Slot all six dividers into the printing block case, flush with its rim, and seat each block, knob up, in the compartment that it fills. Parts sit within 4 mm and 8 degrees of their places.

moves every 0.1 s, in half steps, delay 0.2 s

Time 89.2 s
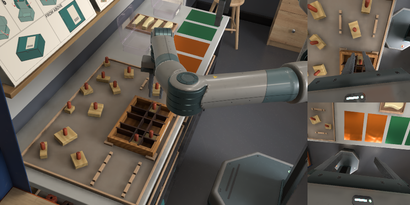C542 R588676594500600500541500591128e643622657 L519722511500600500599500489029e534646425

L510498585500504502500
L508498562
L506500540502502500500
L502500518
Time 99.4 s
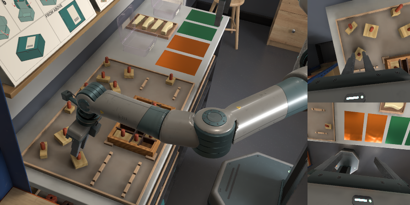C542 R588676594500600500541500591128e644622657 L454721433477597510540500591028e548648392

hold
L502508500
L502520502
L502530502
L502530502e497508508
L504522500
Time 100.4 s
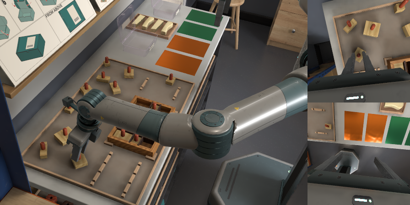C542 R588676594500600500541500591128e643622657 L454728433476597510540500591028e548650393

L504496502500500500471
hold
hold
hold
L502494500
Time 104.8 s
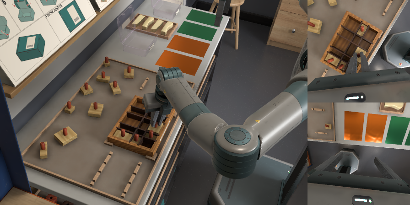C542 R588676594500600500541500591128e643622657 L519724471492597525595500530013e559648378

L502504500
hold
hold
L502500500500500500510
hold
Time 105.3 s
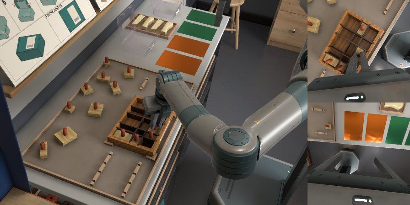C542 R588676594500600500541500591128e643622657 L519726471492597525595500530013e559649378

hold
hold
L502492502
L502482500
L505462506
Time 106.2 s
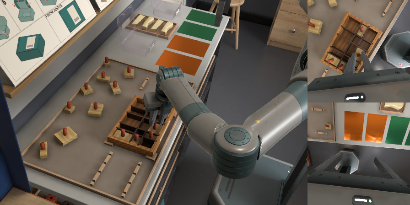C542 R588676594500600500541500591128e643622657 L519721472492597525595500531023e559648378

L528490626490486497500
L530496628487484495500
L530498628489484495500
L532498627489486495500e436492645
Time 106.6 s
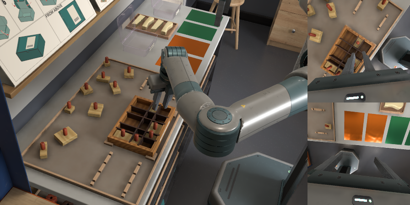C542 R588676594500600500541500591128e643622657 L523716489492598519593500537029e547644393

L530498626489486495500e444492652
Re500498500 L530498626489486495500e454490653
L530498626491486495500
L530498628491486495500
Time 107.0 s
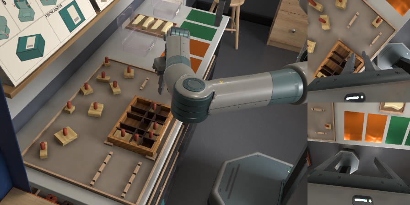C542 R588676594500600500541500591128e643622657 L528716512494599511589500545029e535643419

L530498628491486495500
L527508618491486495500
L526520600491488495500e504512622
L519528573496490496500e505514592
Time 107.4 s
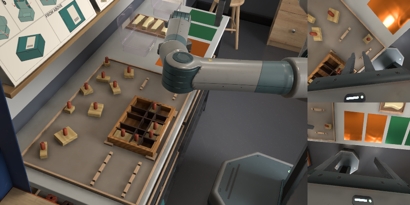C542 R588676594500600500541500591128e644621657 L533716535497600504585500553029e530642447

L512530541498494498500
L506524518
hold
hold
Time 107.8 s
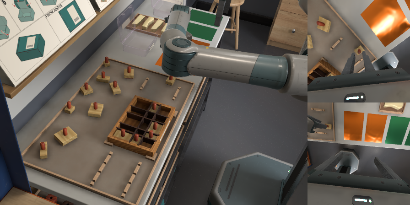C542 R588676594500600500541500591128e644622657 L537720550500600500581500559029e531644465

hold
hold
hold
L500498498
L500500496
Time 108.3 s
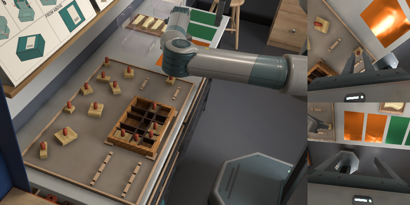C542 R588676594500600500541500591128e644622657 L537722551500600500581500559029e531646466

hold
L500498496
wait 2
L502498498
L502500498
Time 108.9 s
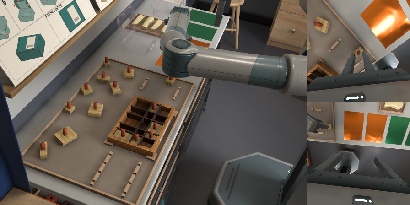C542 R588676594500600500541500591128e644622657 L537722550500600500581500559029e531646466

L502510498
L500522496
L500530496
L500530496
L502524498
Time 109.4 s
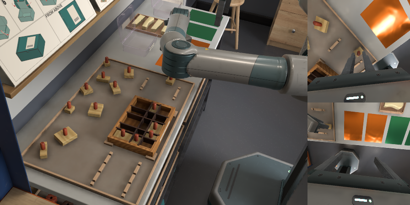C542 R588676594500600500541500591128e644622657 L537724550500600500581500559029e531647466

L502514498
L502504500
hold
hold
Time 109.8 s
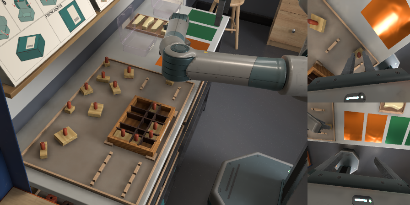C542 R588676594500600500541500591128e644622657 L537729550500600500581500559029e532650466

L502498498500500500471
hold
hold
hold
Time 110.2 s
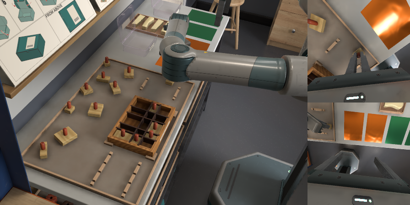C542 R588676594500600500541500591128e644622657 L537729550500600500581500559014e532650466

L502496498
L502488498
L502476498
L500452496500504500500
L499430488500510500500
L495418464500530500500
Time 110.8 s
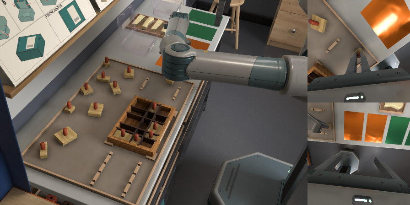C542 R588676594500600500541500591128e644622657 L537727550500600500581500559013e532649466

L490420439500550500500e496450438
L485444409500566500500
L481472389500572500500
L480492379498572498500
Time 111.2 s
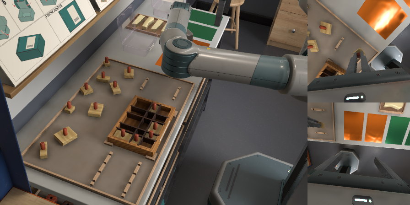C542 R588676594500600500541500591128e644622657 L535713543499600500592500540013e531642460

L478498378498572500500
L480500377498572500500e515502384
L480500379498572500500e521498383
L480498379498572500500
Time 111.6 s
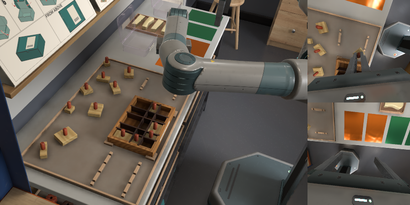C542 R588676594500600500541500591128e644622657 L531711522500600500600500496013e531640440

L480500379498572500500
L478500380498572500500
L479504383498570500500
L482520401500562500500
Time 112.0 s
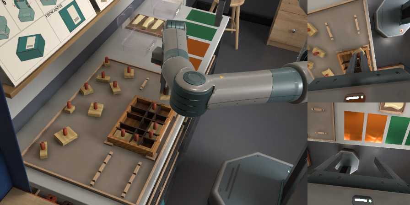C542 R588676594500600500541500591128e644622657 L528711503500600500591501458013e536640418

L489534425500550500500
L494538456498532500500
L498532482
L500518498
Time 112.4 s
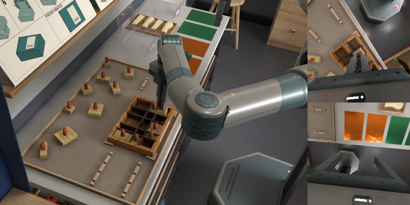C542 R588676594500600500541500591128e644622657 L524715484500600501566500425013e543643402

L502508502
hold
hold
hold
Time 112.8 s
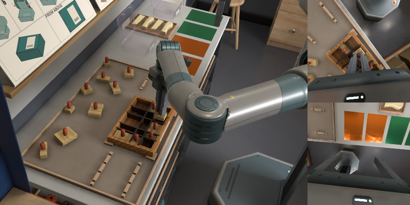C542 R588676594500600500541500591128e644622657 L523719483500600499563500422013e543645400

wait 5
L504498502
hold
hold
hold
L502500500502500500500
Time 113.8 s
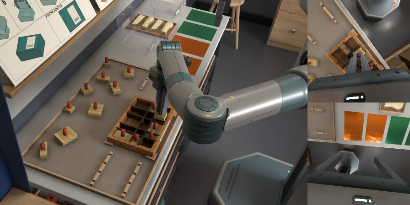C542 R588676594500600500541500591128e644622657 L524719483500600500563500422013e543645400

L502502502e498496502
L504506502
L504510500
L504518500
L502524500
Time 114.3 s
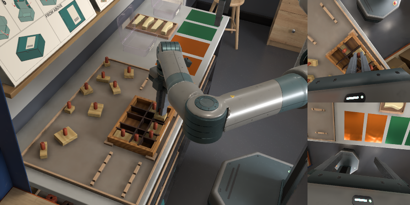C542 R588676594500600500541500591128e644622657 L524720483500600500563500422013e543645400

L500526500
L500526500
L502520500
L502514500
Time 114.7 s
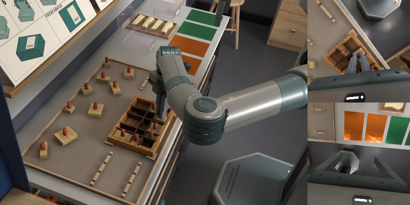C542 R588676594500600500541500591128e644622657 L524724483500600500563500422013e543647401

hold
hold
hold
L502500500500500500510
hold
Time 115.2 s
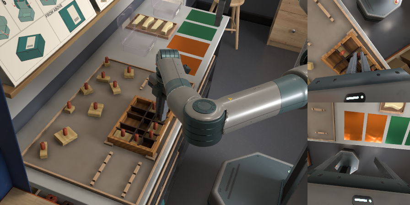C542 R588676594500600500541500591128e644622657 L524727483500600500563500422013e543648401

hold
hold
L502492500
L502482500
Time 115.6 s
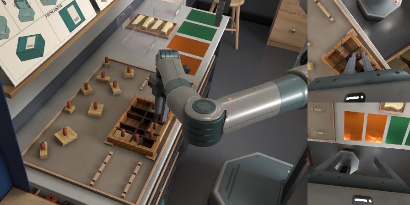C542 R588676594500600500541500591128e644622657 L524727483500600500563500422023e543648401

L498464504502498500500
L491446511502494498500
L473444529506478495500
L447460555509458491500
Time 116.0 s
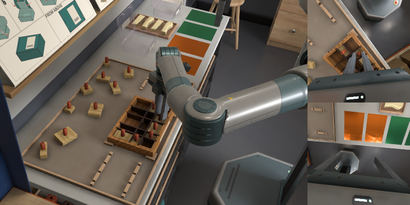C542 R588676594500600500541500591128e644622657 L524725483500600501563500422023e543647401

L427480577515444487505e470496561
L416494586519436486500
L412496589521434490500
L412496589521432492500
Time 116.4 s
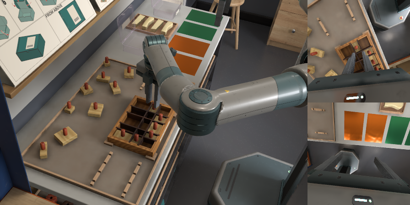C542 R588676594500600500541500591128e644622657 L514717494506600508581500441028e540645407

L412496589522432494500
L414498589522432496500
L412500589524434500500e483516558
L412500591524434504500e485516558
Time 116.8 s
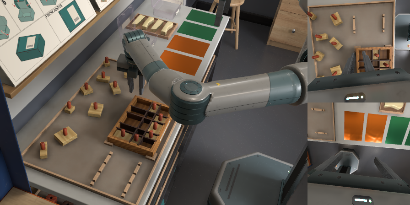C542 R588676594500600500541500591128e644622657 L498717510506597523598499480028e536647418

L418502584523438506500e487516555
L429506573521444506500e489518551
L447512553515456507500
L467518533511472505500
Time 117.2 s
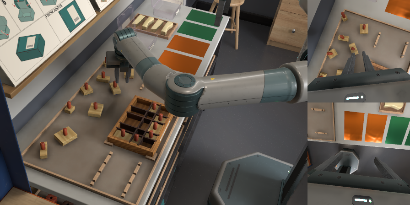C542 R588676594500600500541500591128e644621657 L482717526493593536598500519028e533650429

L485516515506484503500
L495510507
hold
hold
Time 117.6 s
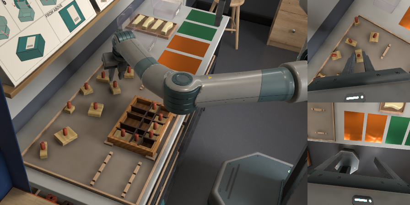C542 R588676594500600500541500591128e644621657 L476720532485591539593500536028e532653433

hold
L502510498
L502522498
L502530498
L502530500
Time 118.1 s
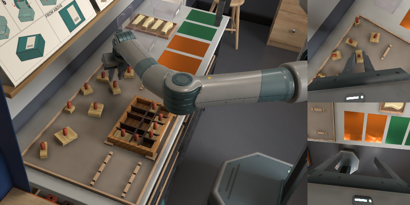C542 R588676594500600500541500591128e644621657 L476721532485591540593500536028e532653433

L502522498
L502514500
hold
L502500500
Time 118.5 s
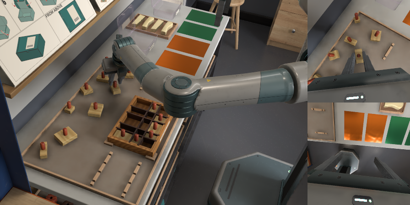C542 R588676594500600500541500591128e644621657 L476727532485591540593500536028e533656434

hold
L502498498500500500471
hold
hold
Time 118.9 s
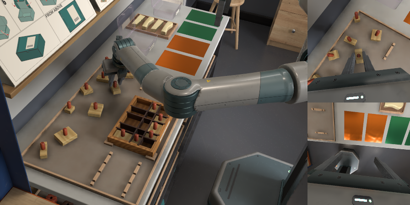C542 R588676594500600500541500591128e644621657 L476728532485591540593500536028e533657434

hold
L502496500
L502488500
L504474498
L505454493500496500500
L511438485500490500500e499464486
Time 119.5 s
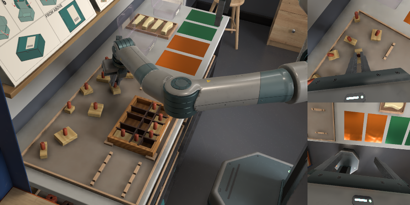C542 R588676594500600500541500591128e644621657 L476727532485591540593500536013e533657434

L521432470500478500500
L534438453500468500500
L542454438500460500500
L545472429500458498500
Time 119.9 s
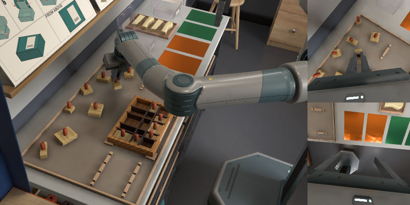C542 R588676594500600500541500591128e644621657 L477718530482590539591500542013e533651430

L547486425500458498500
L549494423500458498500
L549498423500458500500
L551500425500456500500e523494446
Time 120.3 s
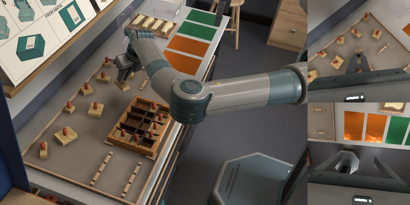C542 R588676594500600500541500591128e644621657 L484712519474590534579500561013e536647417

L549502425500456498500e521492452
L549504425500458498500
L545512429500460498500
L540520438500464500500
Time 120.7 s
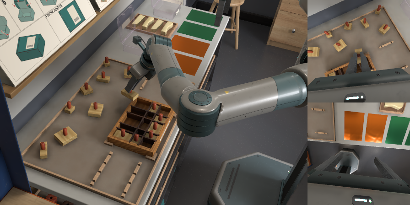C542 R588676594500600500541500591128e644622657 L493712504465590525557500582013e541646405

L528526459498474500500
L516526478
hold
L504508500
